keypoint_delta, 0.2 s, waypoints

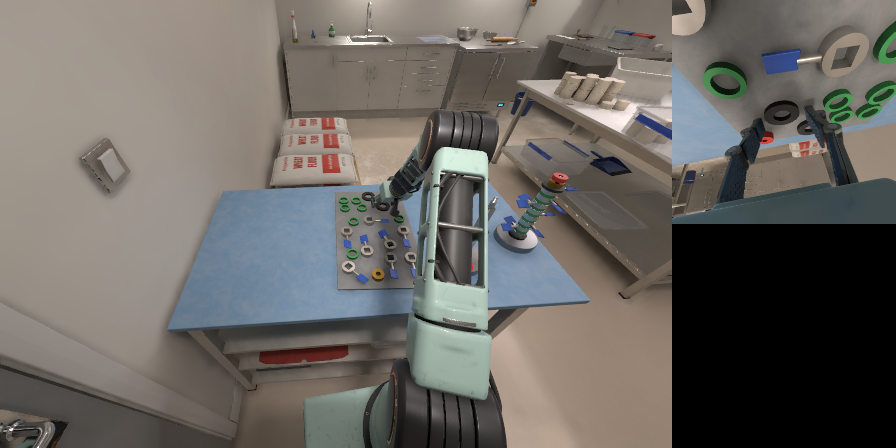R 192 646 771, -8 82 57, -99 0 -15, 69. Base. Camera 680, 0 71 71, 100 0 0

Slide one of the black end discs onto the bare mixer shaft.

R500500499480499499520499505 B500500500
